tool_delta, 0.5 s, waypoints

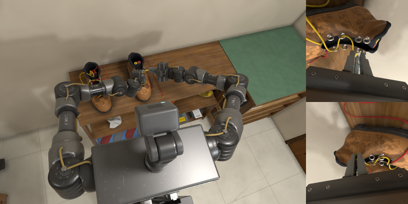R 95 1052 718, -73 52 45, 12 74 -67, 4. L 36 1029 672, 25 55 80, -8 -81 58, 14. Base. Camera 1196, 9 90 43, 99 -10 0

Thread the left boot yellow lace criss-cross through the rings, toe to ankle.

R490501508504496498496 L505500514 B500500500
